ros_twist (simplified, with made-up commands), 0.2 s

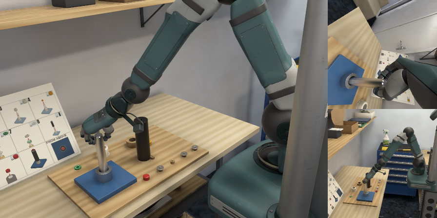R 525 257 182, 49 -22 -84, 41 91 0, 20, tips 16 27 124, 21 63 126, 5 61 125. Base. Camera -250 625 665, 70 -57 -43, -65 -76 -5

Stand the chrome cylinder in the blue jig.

twist: {linear: {x: 0.003, y: -0.005, z: -0.058}, angular: {x: 0.00, y: 0.00, z: 0.00}}
gripper: {position: 0.006}
thumb: {thumb_x: 0.000, thumb_y: 0.000, thumb_z: 0.000}
index: {index_x: 0.000, index_y: 0.000, index_z: 0.000}
middle: {middle_x: 0.000, middle_y: 0.000, middle_z: 0.000}
cmd_vel: {linear: {x: 0.000, y: 0.000}, angular: {z: 0.00}}
